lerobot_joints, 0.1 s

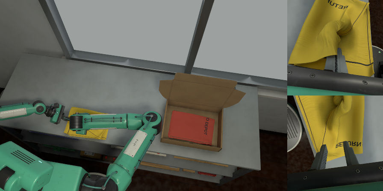R joints 75 22 -94 123 56 -92 10, 444 -14 107, 29 2 -96, 96 1 29, 36. L joints 62 54 -94 108 109 -33 -61, 490 114 29, 1 -77 -64, -100 -1 -1, 2. Torso joints 711. Base. Camera 9 -415 1457, 45 7 -89, 16 -99 0
{"right_j1.pos": 74.5, "right_j2.pos": 22.5, "right_j3.pos": -93.6, "right_j4.pos": 123.1, "right_j5.pos": 56.1, "right_j6.pos": -92.2, "right_j7.pos": 10.3, "right_grip.pos": 32, "left_j1.pos": 61.7, "left_j2.pos": 53.9, "left_j3.pos": -93.9, "left_j4.pos": 108.2, "left_j5.pos": 109.5, "left_j6.pos": -32.6, "left_j7.pos": -60.7, "left_grip.pos": 2, "t1.pos": 710.6, "forward.pos": 0.0, "left.pos": 0.0, "turn_left.pos": 0.0}

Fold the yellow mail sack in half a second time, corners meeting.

{"right_j1.pos": 72.5, "right_j2.pos": 24.8, "right_j3.pos": -101.9, "right_j4.pos": 133.4, "right_j5.pos": 38.0, "right_j6.pos": -96.9, "right_j7.pos": 19.2, "right_grip.pos": 32, "left_j1.pos": 61.7, "left_j2.pos": 53.9, "left_j3.pos": -93.9, "left_j4.pos": 108.2, "left_j5.pos": 109.5, "left_j6.pos": -32.7, "left_j7.pos": -60.7, "left_grip.pos": 0, "t1.pos": 710.5, "forward.pos": 0.0, "left.pos": 0.0, "turn_left.pos": 0.0}
